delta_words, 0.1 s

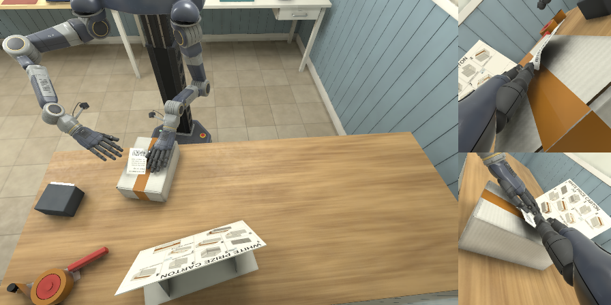R -500 823 526, 26 96 -13, 86 -29 -42, 30, tips 55 104 74, 27 143 97, 4 154 102, -18 145 98, -40 123 85. L -273 881 524, -2 94 -35, 30 34 89, 31, tips 55 -104 74, 27 -146 95, 5 -153 102, -18 -145 98, -40 -124 84. Base. Camera 1745, 3 84 54, 100 -3 0

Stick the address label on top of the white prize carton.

R right 11 down 7 near 8 ccw 3 close 1t500500500i500500499m500500500r500500500l500500500 L right 1 near 2 cw 2 open 1t502501500i500500500m500500500r500501500l500500500
